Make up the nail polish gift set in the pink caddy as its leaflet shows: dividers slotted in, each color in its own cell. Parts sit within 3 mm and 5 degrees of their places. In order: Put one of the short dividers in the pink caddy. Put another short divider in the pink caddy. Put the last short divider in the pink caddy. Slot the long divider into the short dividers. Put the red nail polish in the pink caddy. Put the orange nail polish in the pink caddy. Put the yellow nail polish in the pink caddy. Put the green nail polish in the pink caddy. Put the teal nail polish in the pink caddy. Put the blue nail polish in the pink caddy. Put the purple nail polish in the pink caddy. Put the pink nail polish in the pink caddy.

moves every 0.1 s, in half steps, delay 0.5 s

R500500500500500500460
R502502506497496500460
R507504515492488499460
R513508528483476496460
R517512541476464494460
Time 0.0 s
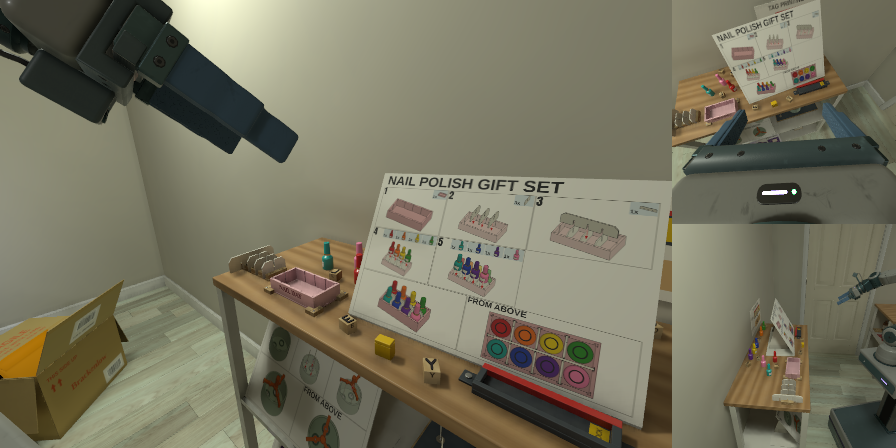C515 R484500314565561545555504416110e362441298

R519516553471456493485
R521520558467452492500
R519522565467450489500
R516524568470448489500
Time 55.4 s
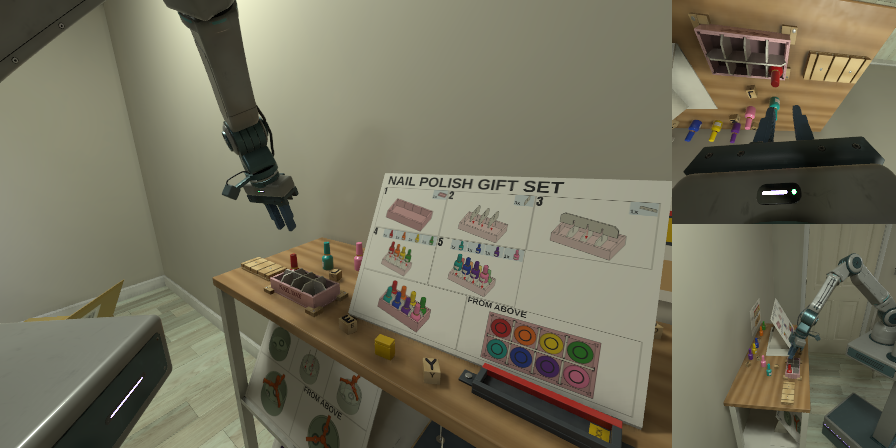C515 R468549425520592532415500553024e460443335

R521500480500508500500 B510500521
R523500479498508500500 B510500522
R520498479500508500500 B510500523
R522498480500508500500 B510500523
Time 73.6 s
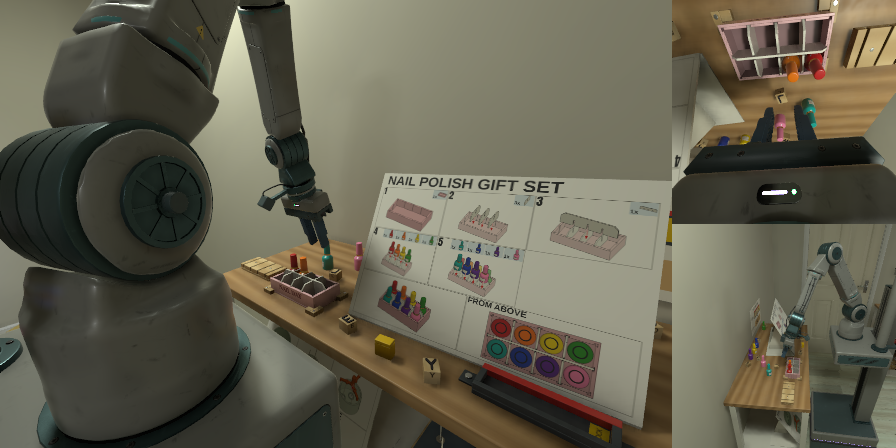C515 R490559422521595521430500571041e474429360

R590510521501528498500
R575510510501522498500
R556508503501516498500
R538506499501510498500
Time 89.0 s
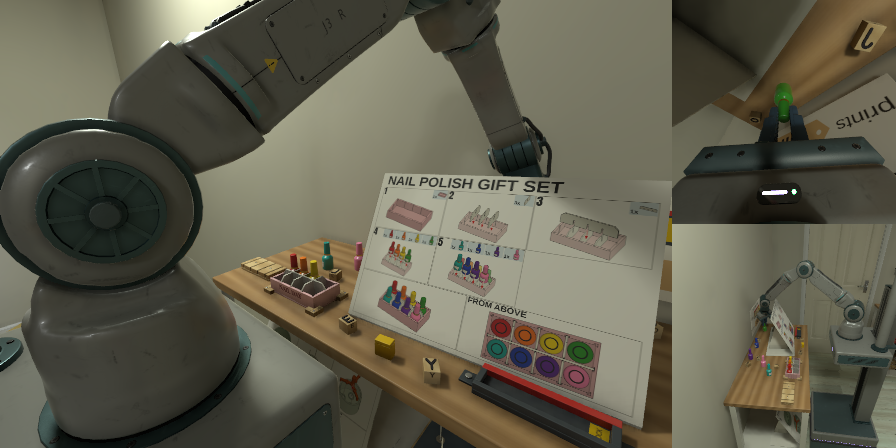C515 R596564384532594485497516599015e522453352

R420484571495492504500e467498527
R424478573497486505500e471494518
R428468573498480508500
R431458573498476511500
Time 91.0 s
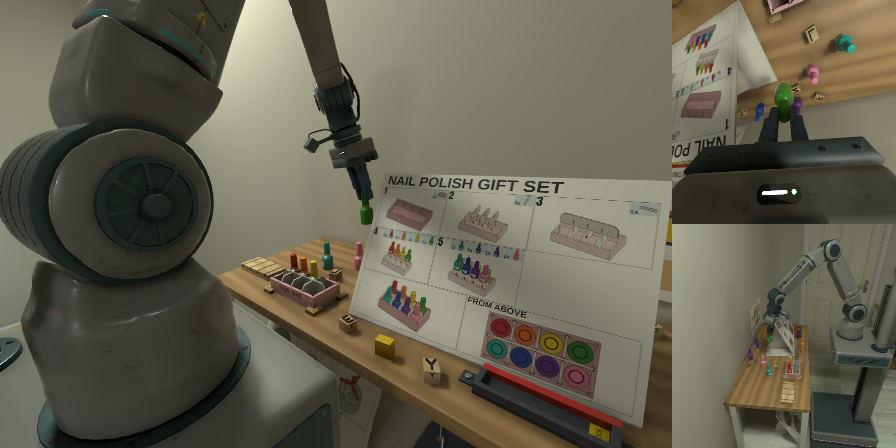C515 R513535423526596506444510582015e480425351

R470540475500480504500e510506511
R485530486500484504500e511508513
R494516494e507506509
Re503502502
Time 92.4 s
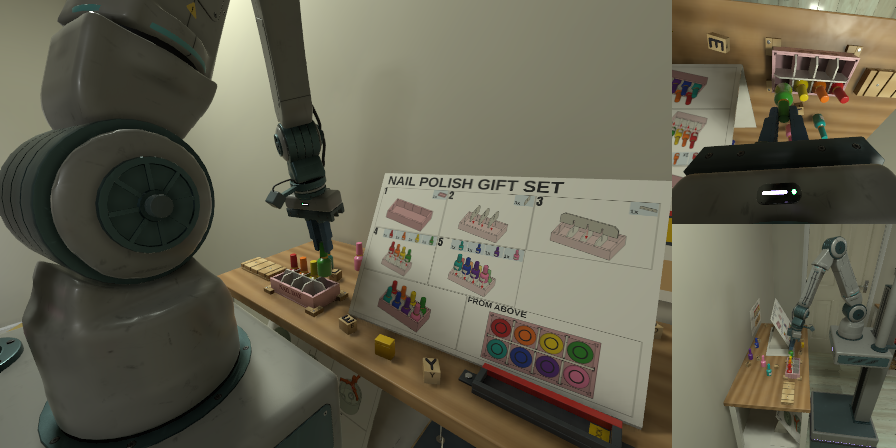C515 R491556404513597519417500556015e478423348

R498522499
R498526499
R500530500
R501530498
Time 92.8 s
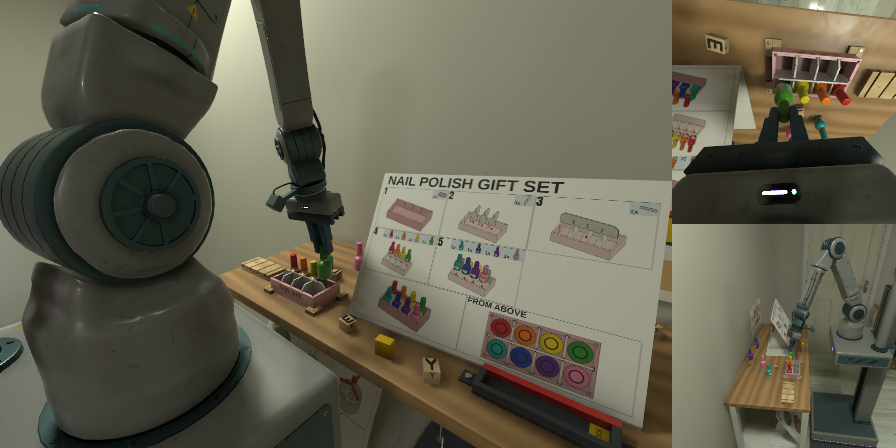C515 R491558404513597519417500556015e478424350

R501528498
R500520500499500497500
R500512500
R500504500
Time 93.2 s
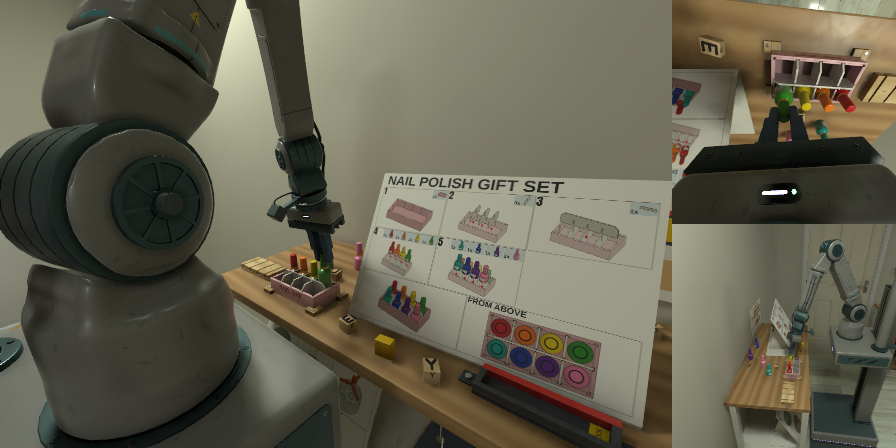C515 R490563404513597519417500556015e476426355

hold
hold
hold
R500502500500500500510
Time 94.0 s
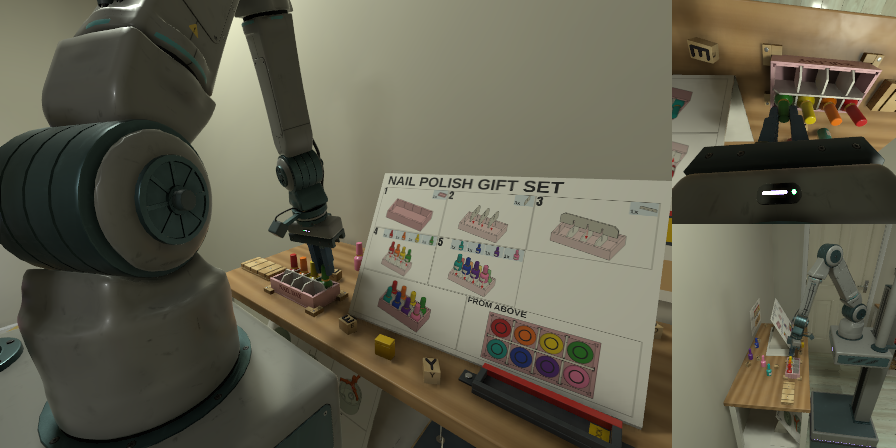C515 R491569404514597518417501556015e472430363

hold
R500480500
R502462501
R502454508502498501500
R499458525
R499466556504498498500
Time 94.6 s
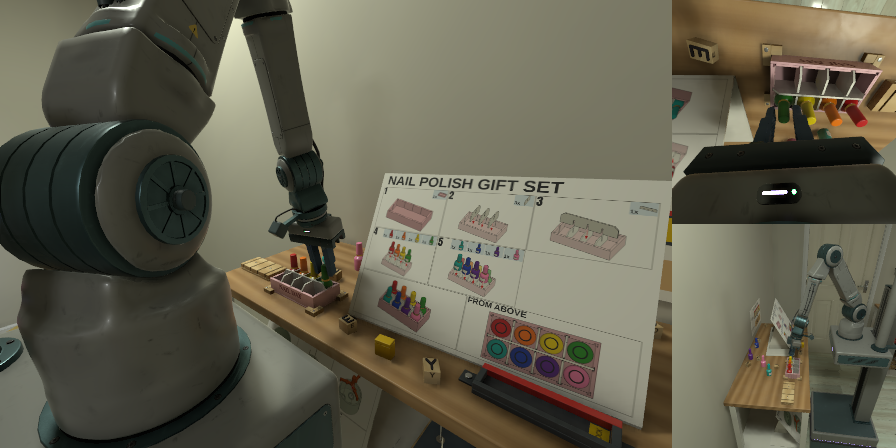C515 R491569404514597518417501556024e471430363

R498476581507496497518
R497486594507494497500e515520530
R500492598508494495500e515526537
R502496597508494495500e508530542
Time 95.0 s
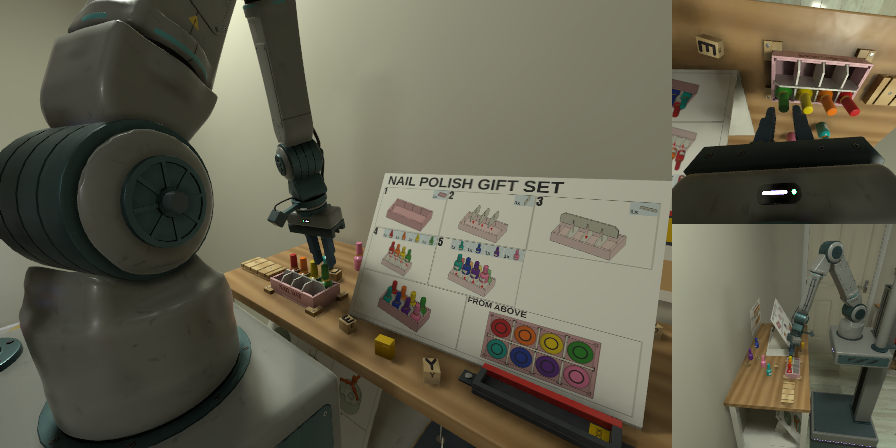C515 R491563405513597519417501555024e475427356

R500498593507494497500
R498502581507496497500
R501508561505498499500
R499514537504498498500
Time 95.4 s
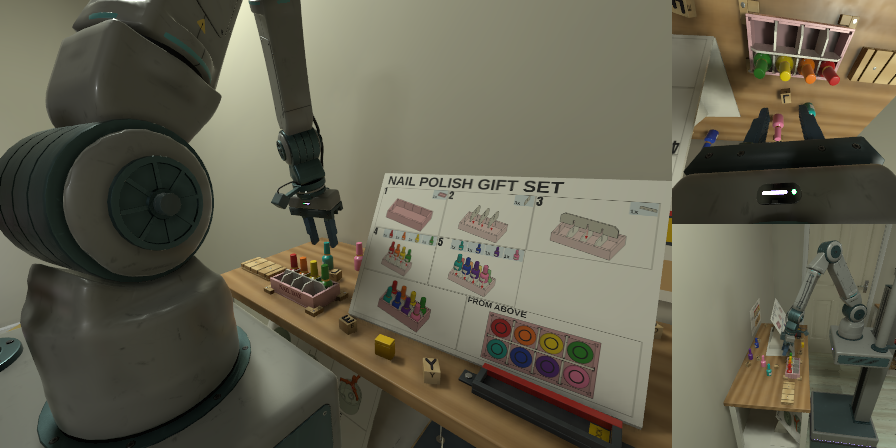C515 R491557420515596523415501553042e479428357

R500518516
R500512504
hold
hold
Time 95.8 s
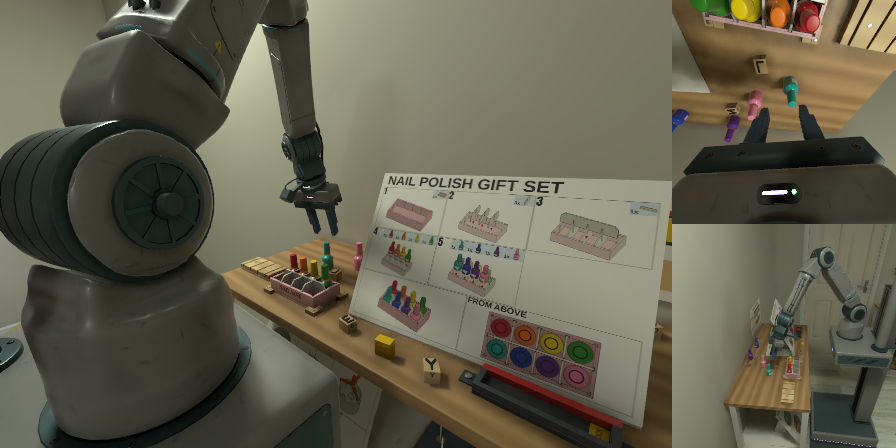C515 R491557440516595527413501550042e480435366

hold
hold
R500512500
R500526500
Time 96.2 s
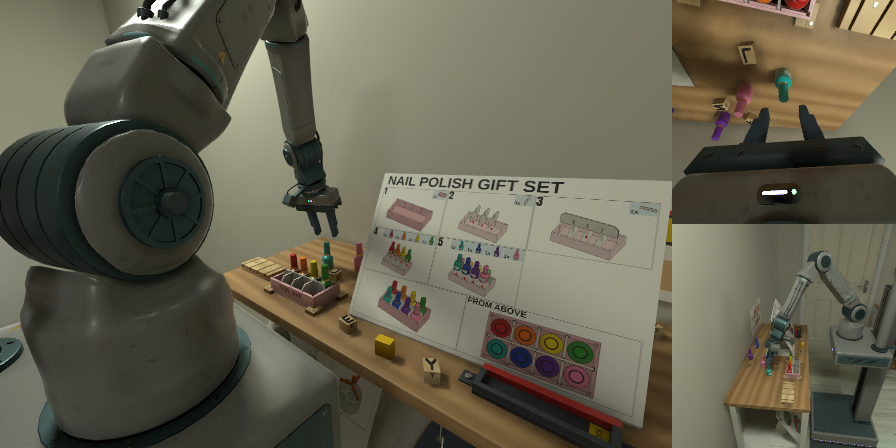C515 R491560445517594529413501549042e480438371

R500536500
R500538500502500501500
R501534498
R500524500
R500514500
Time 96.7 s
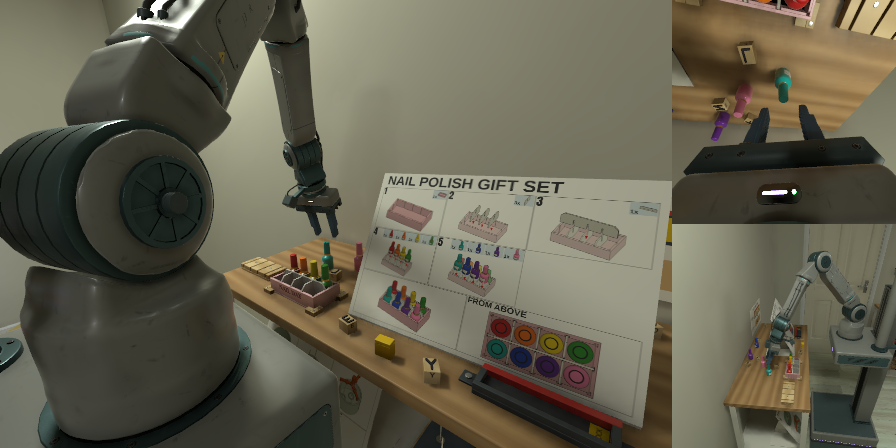C515 R491561445517594529413501549042e479438371

R500506500
hold
hold
R500500500500500500460
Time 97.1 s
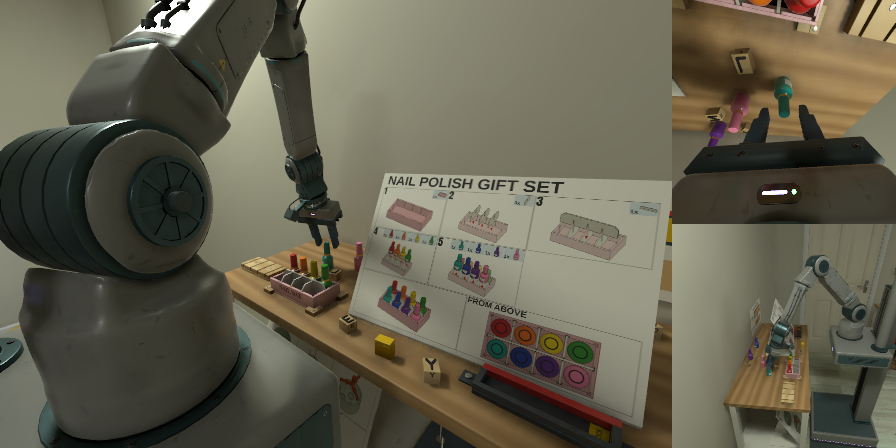C515 R491569445517594530413500549042e477442376

R500500500500500500460
R500500500500500500472
hold
hold
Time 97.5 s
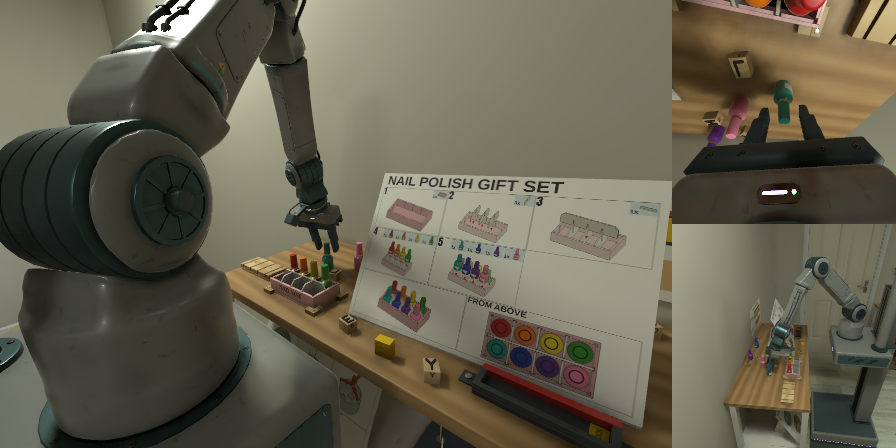C515 R491571445517594530413500549042e477443377

hold
R501478498
R498452496
R489426487500502500500
R479412473499504502500
R461416456499504502500
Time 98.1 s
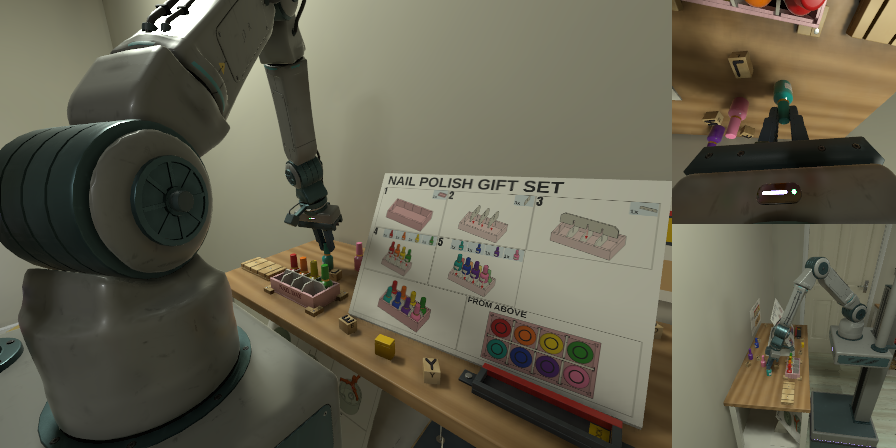C515 R491571445517594530413500549015e477443377

R445434439500504500500
R434458428498504499500e455452438
R430476423498504499500e456460446
R435492426500506500500
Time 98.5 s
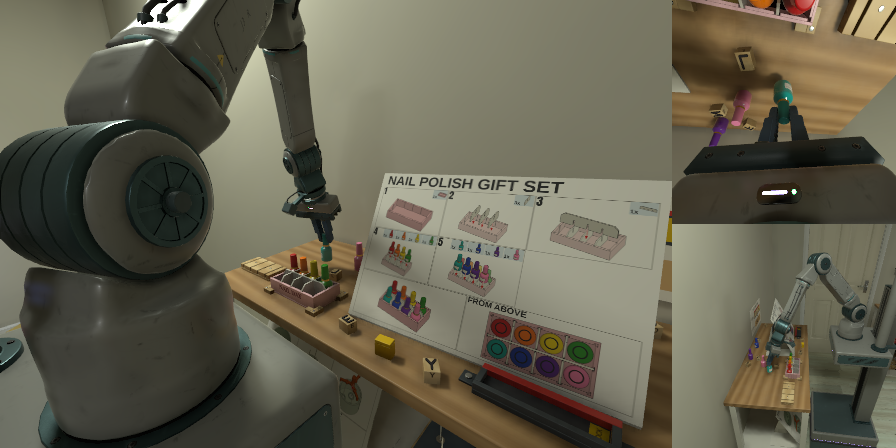C515 R490562444517594530413500550015e478438371

R441506435
R456530453499502502500
R474546470497502501500
R488548486
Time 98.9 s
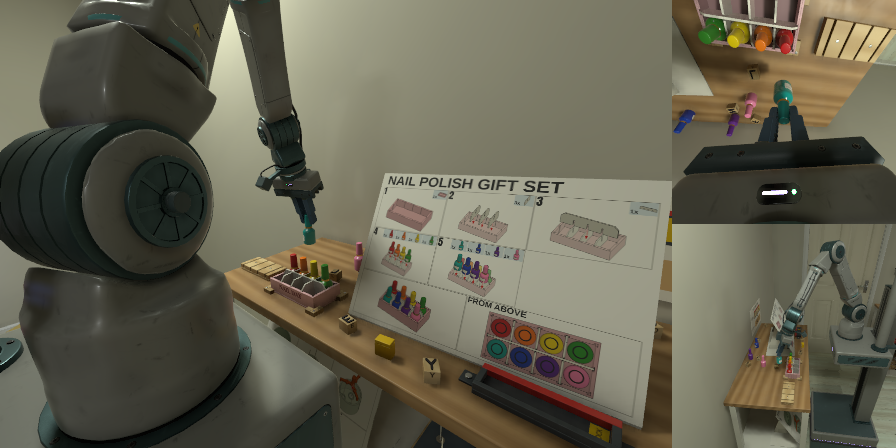C515 R479547432518594529415500552015e471426357

R494536494
R498518499
R501506498
hold
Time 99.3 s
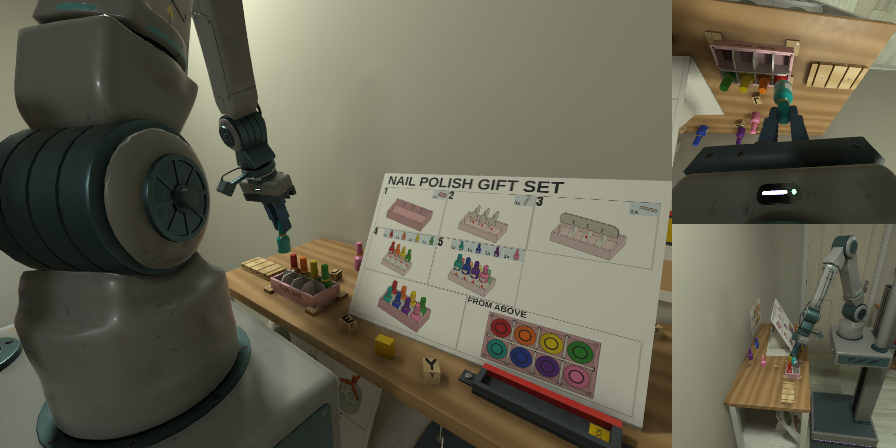C515 R467549418519594529416500554015e461422351

hold
hold
R501504503
R502510504
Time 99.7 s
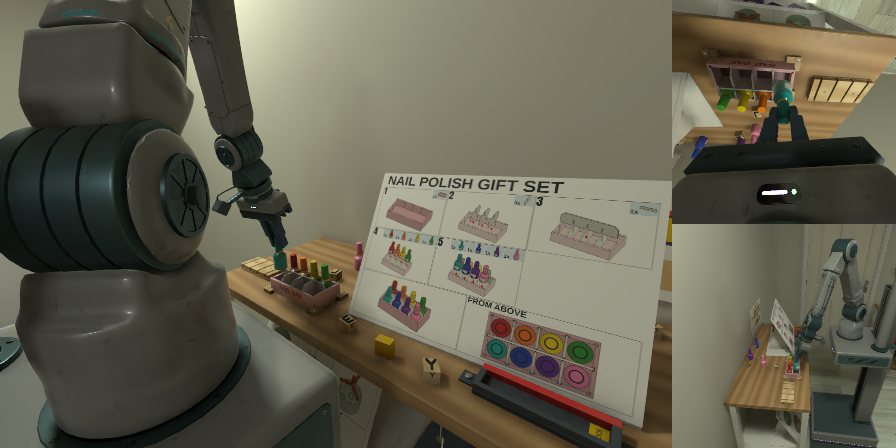C515 R465557417519594528416500555015e457425357

R502514504
R502514501
R500518500
R498522499
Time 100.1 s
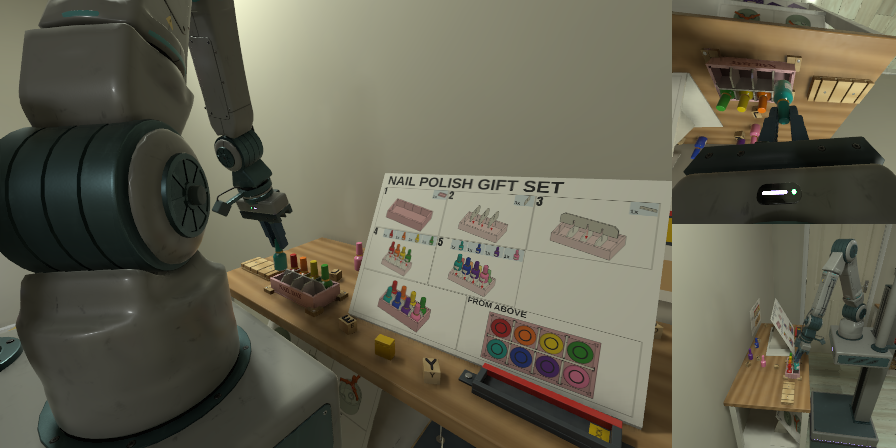C515 R465557416519594528416500555015e457425357

R498528499
R500532500
R500534500
R500528500
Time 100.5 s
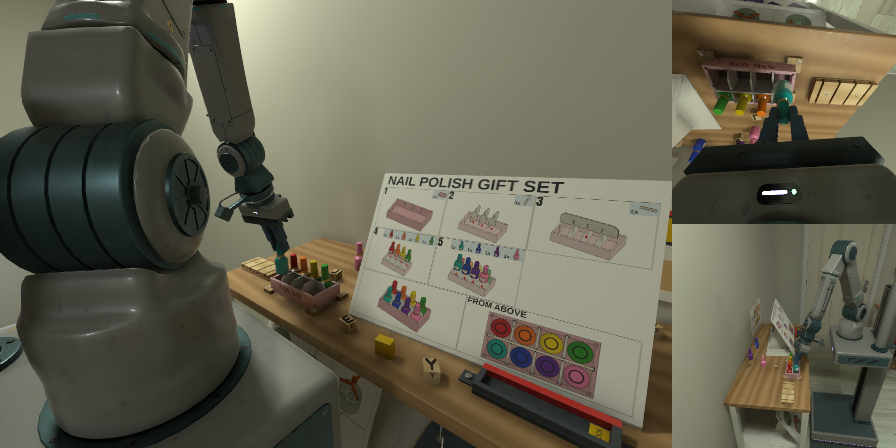C515 R466560417519594528416500555015e456426359

R498516499
R500508500
hold
R502502501
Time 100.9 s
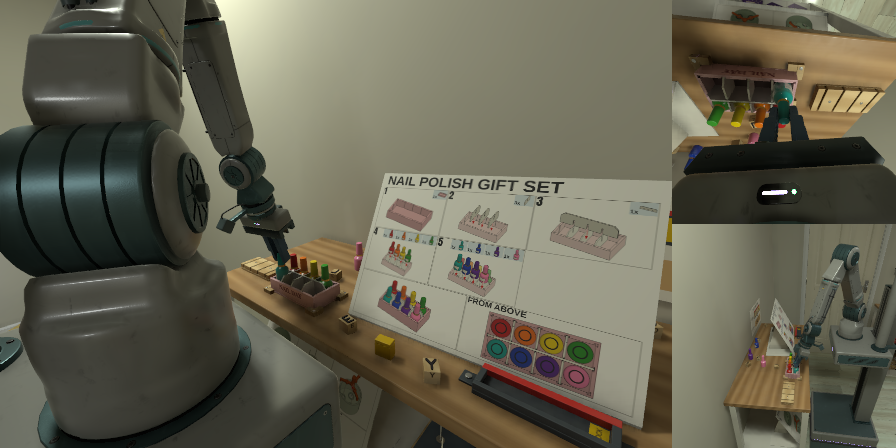C515 R465566417519594528417500555015e448430365

hold
hold
R500500500500500500510
R500500500500500500509
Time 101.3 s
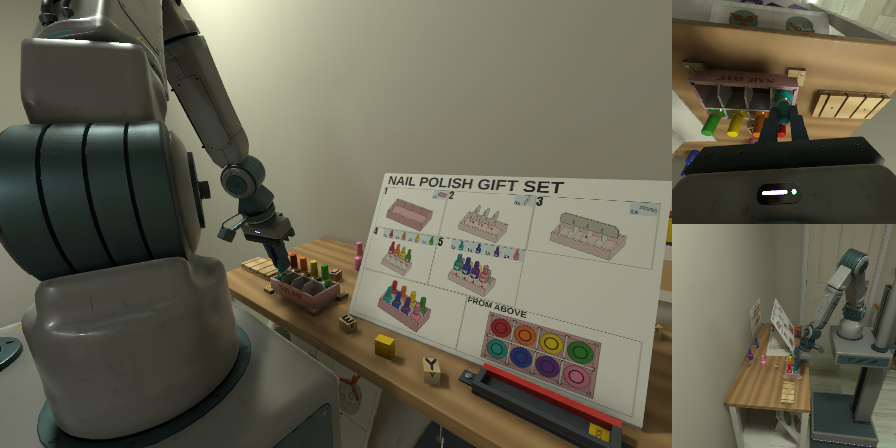C515 R465570417519594528417500555015e435435368

hold
hold
hold
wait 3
R501494498
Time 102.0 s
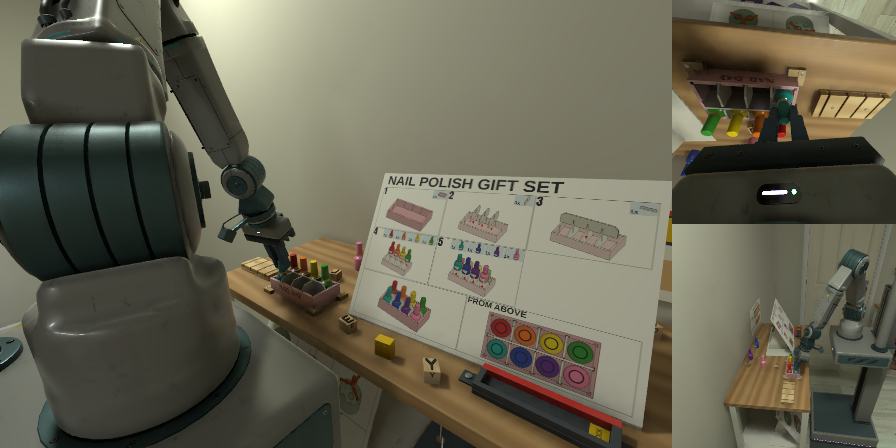C515 R465570417519594528417500555015e434435368

R501486498
R501474498
R504464500502504501500
R514460504502510501500
R525464508500516500500
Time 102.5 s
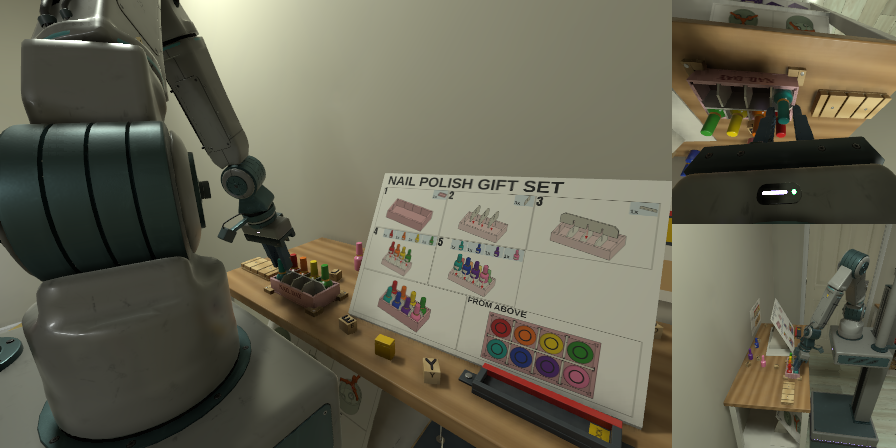C515 R465570417519594528417500555024e434435368

R552476517498522499500
R580486527500528500518
R594494533499532502500
R601496535497532501500
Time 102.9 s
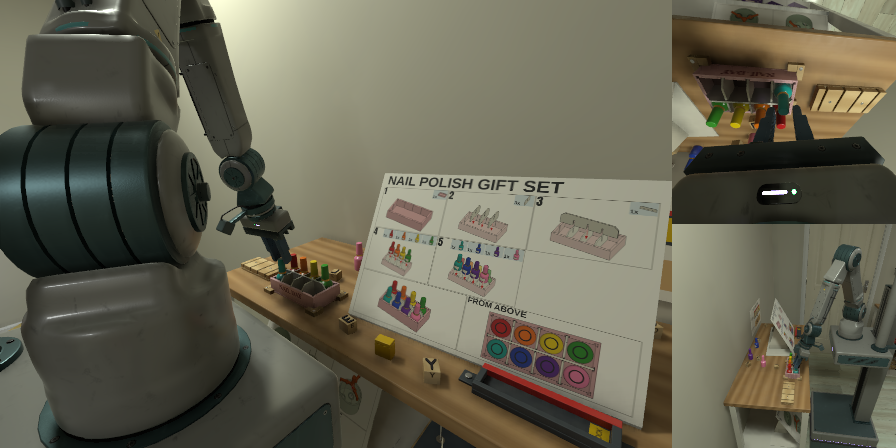C515 R466565417519594528417500556024e448430364

R605498535498530499500
R605500535498530499500
R603502534497530501500e562532521
R604502532496530500500e564536522
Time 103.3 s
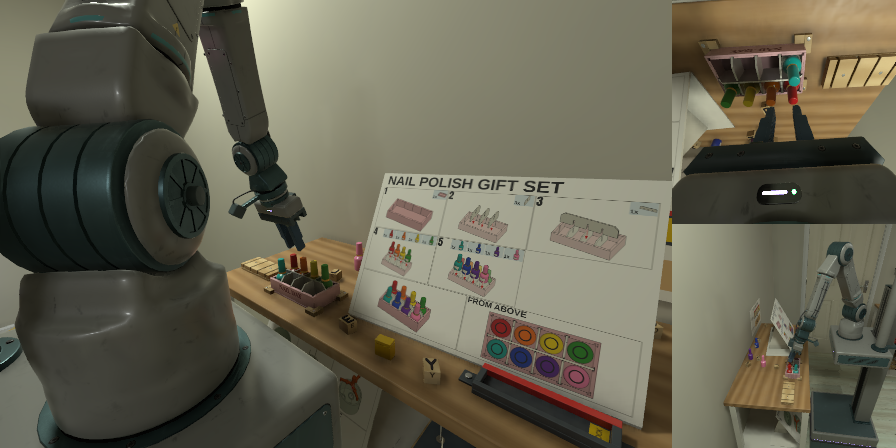C515 R476559420524594525427500568024e460428362

R606504529496530500500
R605504523495528501500
R607504513495526501500
R608502499493524503500
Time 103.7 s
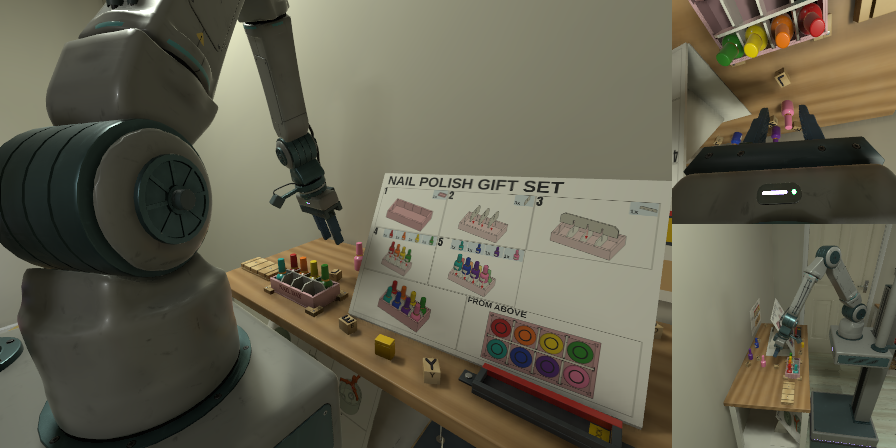C515 R498559428528594517445502583042e473433366

R603504480495520504500
R595506466497516505500
R580508459500510504500
R566510460501506503500
